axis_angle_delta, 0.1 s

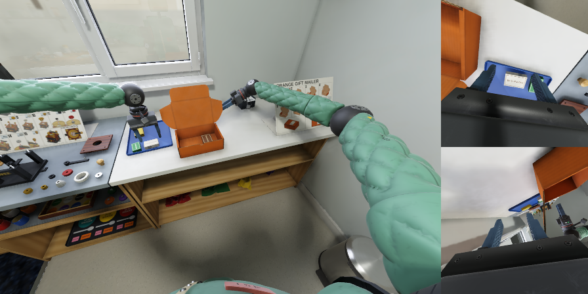R 980 -67 910, -7 85 -52, -98 3 18, 50. L 723 305 894, 0 -1 -100, -33 94 -1, 76. Base. Camera 147 -3 1347, 73 -4 -68, -6 -100 0

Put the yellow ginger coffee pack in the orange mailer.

right position: 0.0 0.0 0.0
left position: 3.5 4.3 -0.5; rotation: 0.39 0.00 0.92 1.1
base: 0.0 0.0 0.0
